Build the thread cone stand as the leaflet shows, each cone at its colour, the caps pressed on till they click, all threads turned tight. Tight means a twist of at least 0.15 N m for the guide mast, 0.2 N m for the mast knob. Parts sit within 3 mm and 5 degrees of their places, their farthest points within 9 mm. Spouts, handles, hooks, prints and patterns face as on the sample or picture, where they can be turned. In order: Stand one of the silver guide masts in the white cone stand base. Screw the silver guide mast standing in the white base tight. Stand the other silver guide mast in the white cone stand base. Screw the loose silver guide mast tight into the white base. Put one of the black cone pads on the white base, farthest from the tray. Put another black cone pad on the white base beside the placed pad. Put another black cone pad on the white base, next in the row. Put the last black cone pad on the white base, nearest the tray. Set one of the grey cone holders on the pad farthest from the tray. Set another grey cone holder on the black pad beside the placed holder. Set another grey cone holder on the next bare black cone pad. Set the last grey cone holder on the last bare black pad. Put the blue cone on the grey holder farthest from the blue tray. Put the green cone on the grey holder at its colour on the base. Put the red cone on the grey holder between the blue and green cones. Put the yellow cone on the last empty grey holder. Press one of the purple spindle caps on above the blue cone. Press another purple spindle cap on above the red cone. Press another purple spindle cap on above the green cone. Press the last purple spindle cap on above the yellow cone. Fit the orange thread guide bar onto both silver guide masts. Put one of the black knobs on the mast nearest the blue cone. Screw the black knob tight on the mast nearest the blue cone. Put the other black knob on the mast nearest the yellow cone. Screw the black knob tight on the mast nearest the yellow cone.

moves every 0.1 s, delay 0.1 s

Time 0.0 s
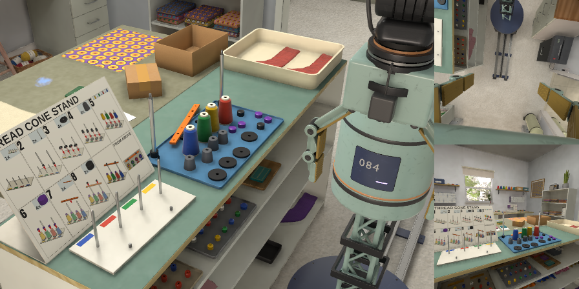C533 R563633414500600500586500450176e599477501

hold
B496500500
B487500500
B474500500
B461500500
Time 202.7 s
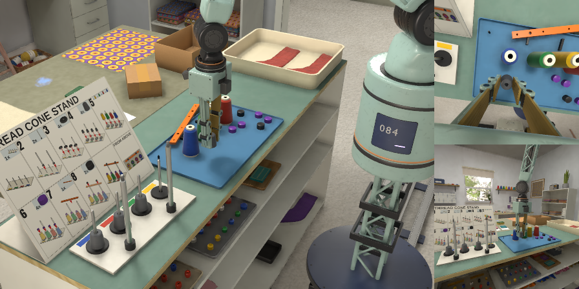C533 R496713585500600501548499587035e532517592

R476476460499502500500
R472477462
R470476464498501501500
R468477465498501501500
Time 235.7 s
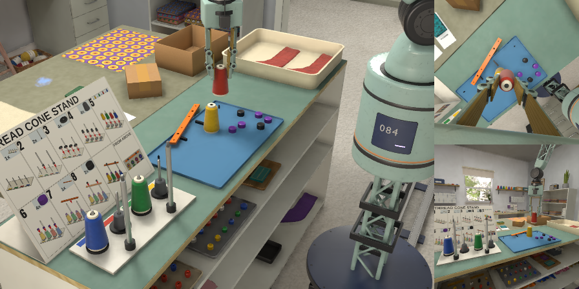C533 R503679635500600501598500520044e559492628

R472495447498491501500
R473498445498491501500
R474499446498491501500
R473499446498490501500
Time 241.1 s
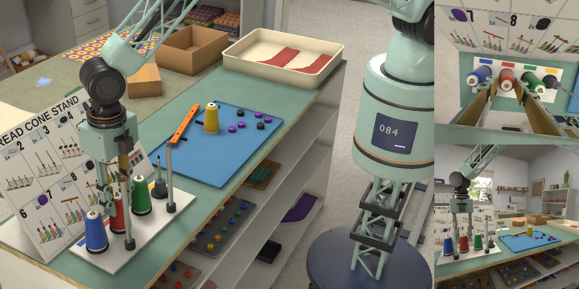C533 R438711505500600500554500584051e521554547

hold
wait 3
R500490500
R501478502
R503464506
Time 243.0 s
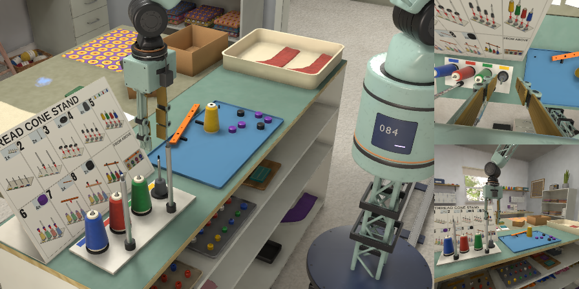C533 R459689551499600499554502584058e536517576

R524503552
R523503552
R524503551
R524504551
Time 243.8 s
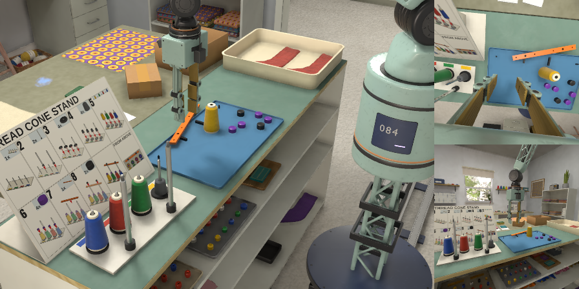C533 R479692594499600499554502584058e541506601

R524505551
R524507551
R523509550
R520510545
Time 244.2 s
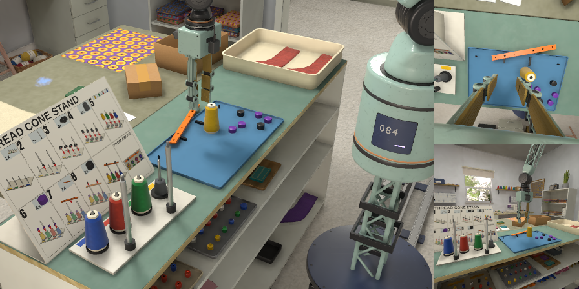C533 R489694616499600499554502584058e543504615

R517510537
R511510525
R506509515
R502507506
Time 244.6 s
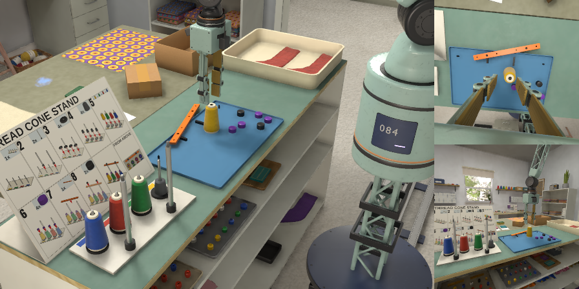C533 R496698631499600499554501584058e543505627

R501504502
hold
hold
R499500500
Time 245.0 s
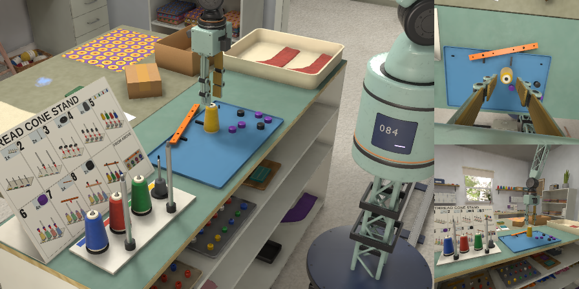C533 R497700633500600500554500584058e541506627

hold
hold
hold
R500508500
R500516500
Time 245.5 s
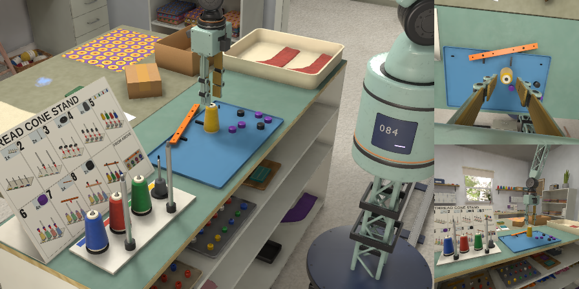C533 R497700633500600500554500584058e541506627

R500524500
R501527500
R500524500
R500517500
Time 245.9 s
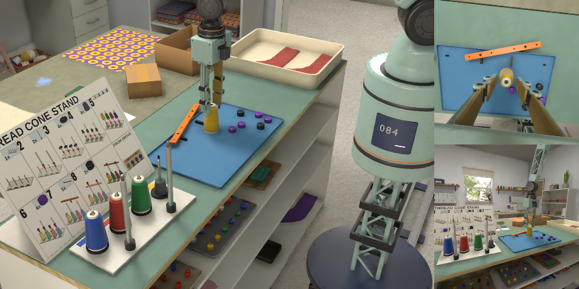C533 R497709633500600500554500584058e535513628

R500509500
R500505500
R500503500
hold
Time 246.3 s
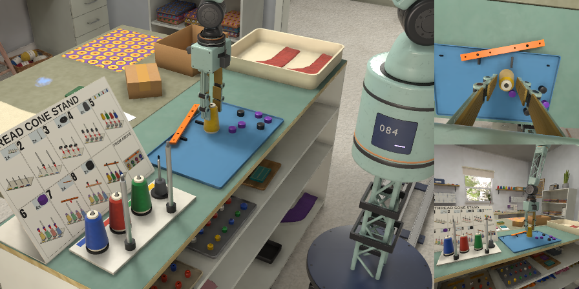C533 R497714633500600500554500584058e531517628

hold
hold
R500500500500500500483
hold
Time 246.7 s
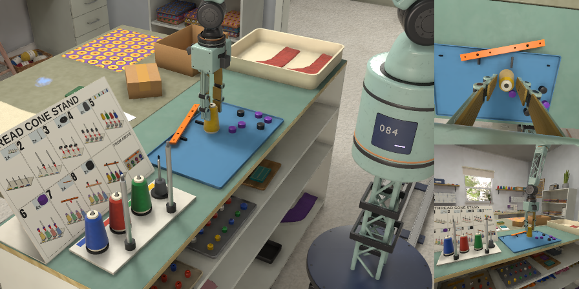C533 R497714633500600500554500584058e531517628

hold
hold
hold
hold
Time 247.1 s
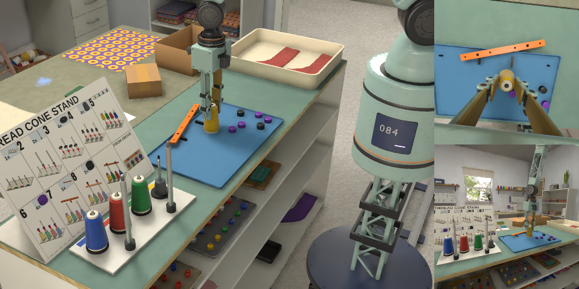C533 R497714633500600500554500584045e531517628

R500500500500500500493
R500500500500500500504
hold
hold
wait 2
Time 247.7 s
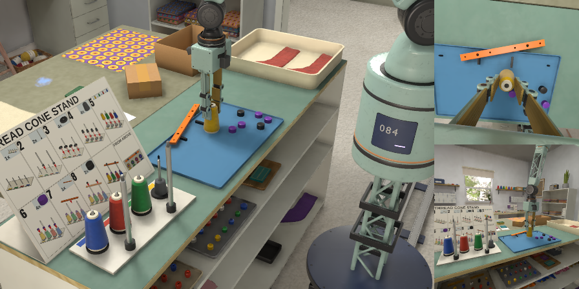C533 R497714633500600500554500584045e531517628

R498493495
R496486489
R491479477
R487477466
R483475458
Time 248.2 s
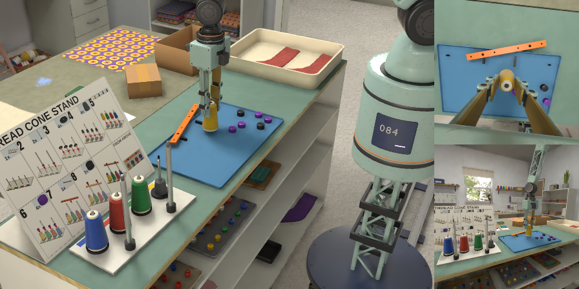C533 R495709628500600500554500584045e534513624

R482475453
R480476452
R481478451
R481479451
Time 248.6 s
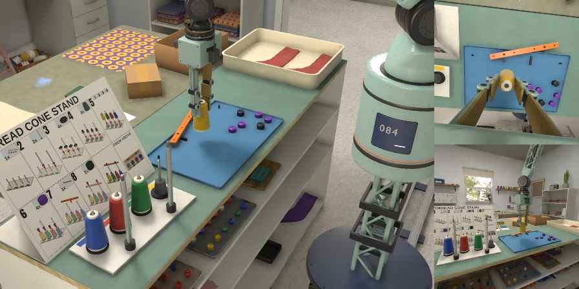C533 R488699610500600502554498584045e539508610

R481479450
R481479450
R480480450
R480481450
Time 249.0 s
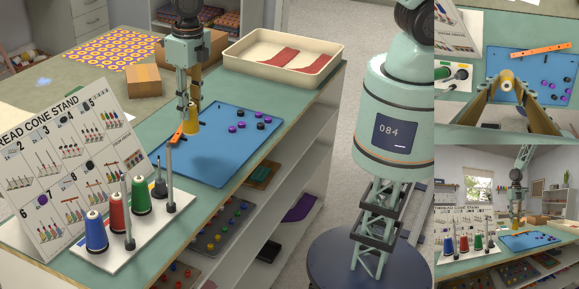C533 R480690589500600502554498584045e542506597

R480481450
R480482449
R480484449
R480486449
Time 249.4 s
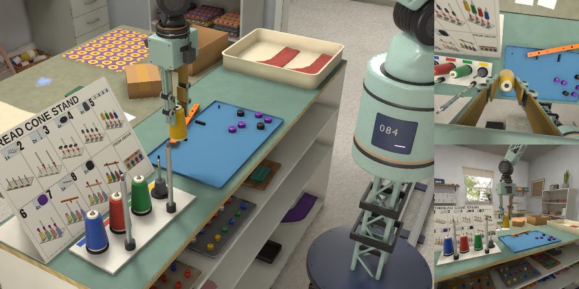C533 R473683571501600502554498584045e544506585

R480488450
R482494456
R486500466
R491505479
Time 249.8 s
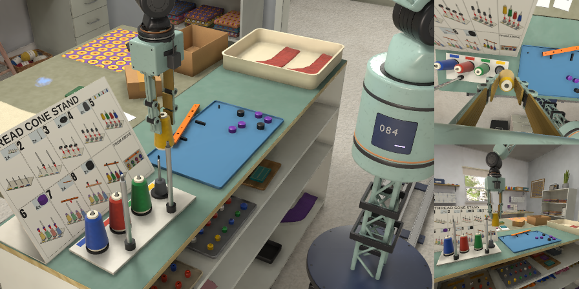C533 R464677547501600502554498584045e543510574

R496507489
R499507497
R500504500
hold
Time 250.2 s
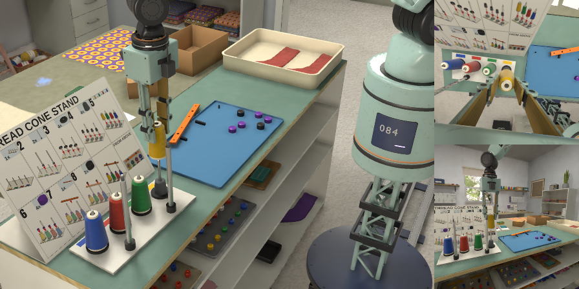C533 R461679541500600501554499584045e541513571

hold
R499506500
R499513500
R499523500
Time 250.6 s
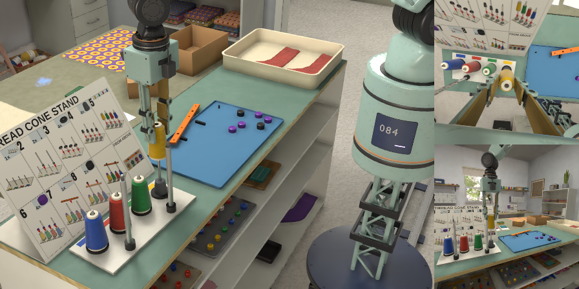C533 R461680541500600500554500584045e541514571

R500530501
R500538500
R500542500
R501537500
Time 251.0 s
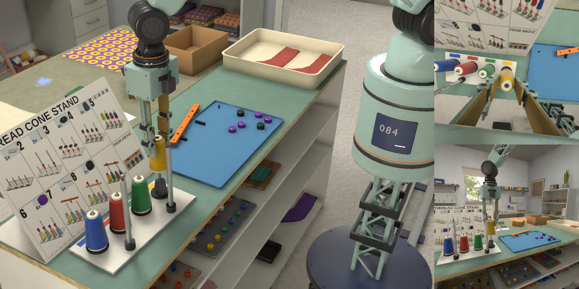C533 R461692541501600500554499584045e535520569

R500529500
R500519500
R500513500
R500510500
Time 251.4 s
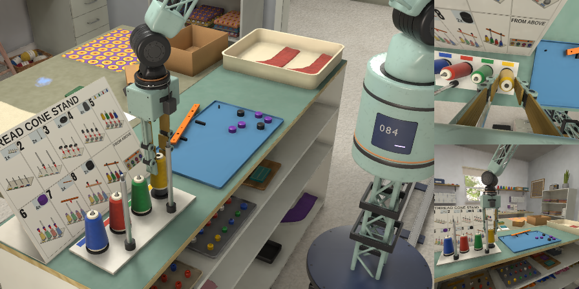C533 R461705541500600500554500584045e529528567

R500508500
R500507500
R501506500
R501504500
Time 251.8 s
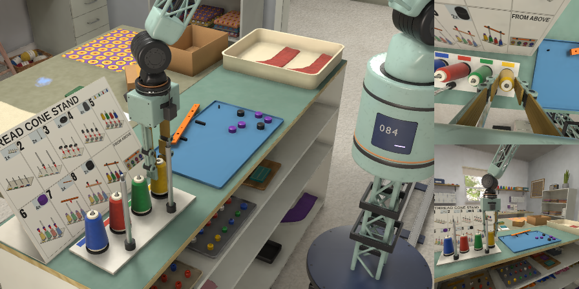C533 R461709541500600500554500584045e528531566

R500503500
hold
hold
hold
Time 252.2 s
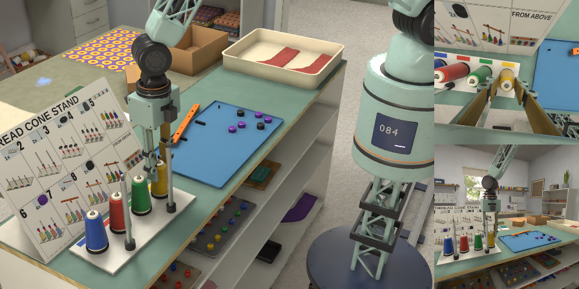C533 R461711541500600500554500584045e527531566

R500500500500500500513
hold
hold
hold
hold
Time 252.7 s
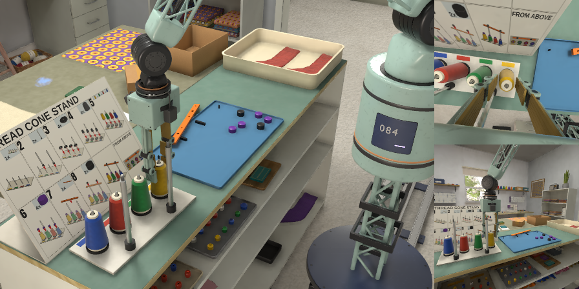C533 R461711541500600500554500584059e527532566

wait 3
R500490500
R501478501
R503464504500502500500
R505460508500504500500
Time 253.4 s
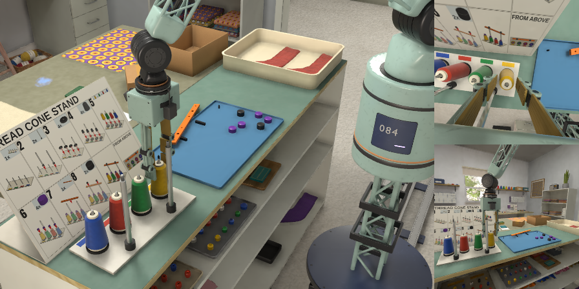C533 R461707541500600500554500584058e529529567

R511467518500507500500
R517479529500511499500
R524495540500515499500
R527506547500518499500
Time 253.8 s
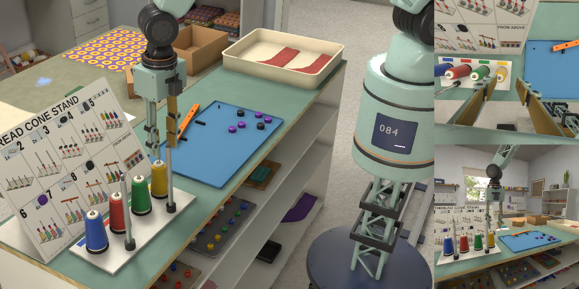C533 R465693548499600500562501579058e537517573

R531512550500519499500
R530513550501519499500
R530513550501519498500
R529513549501519498500
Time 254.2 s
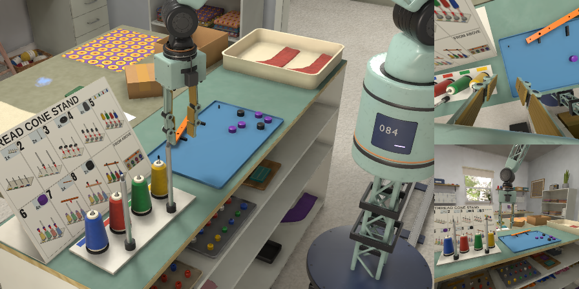C533 R477697569499600499581502559058e538512584

R529513549501519499500
R530513549502519499500
R530513549502519499500
R529514549501519498500
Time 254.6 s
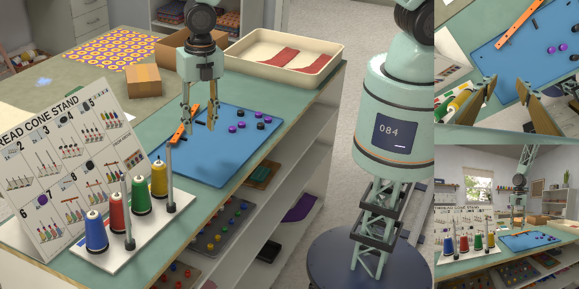C533 R488702586499600498593502538058e538510597

R530514549501519498500
R530516549501519499500
R529517548502519499500
R529517547502518499500
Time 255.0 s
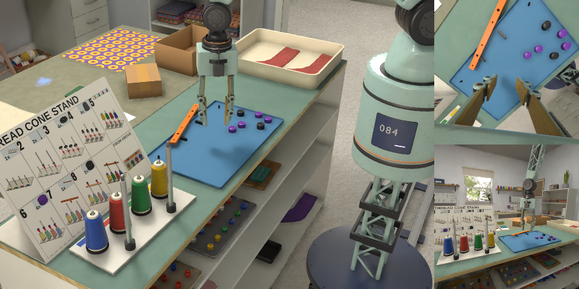C533 R502708610499600498600501507058e536510611

R525518542501516499500
R521518535501514499500
R514515523501510498500
R508512513501505499500
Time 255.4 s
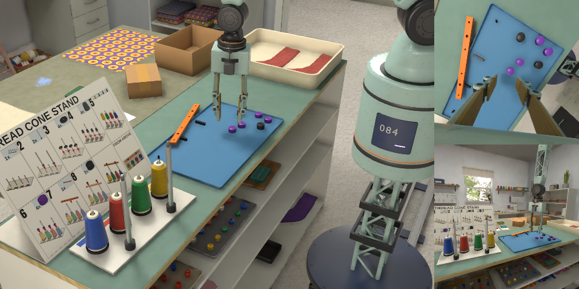C533 R512715626499600499599501486058e533514626

R504508506501502499500
R501505502
R500502501
hold
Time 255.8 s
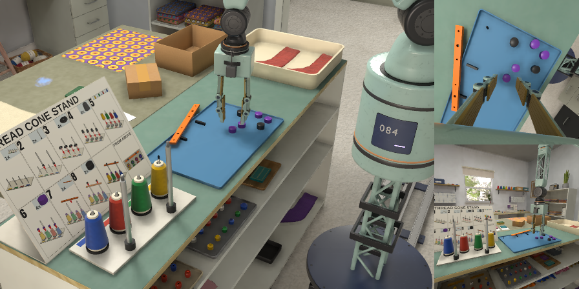C533 R515719631500600500598500478058e531518629

hold
hold
R499508499500500500480
R500516500
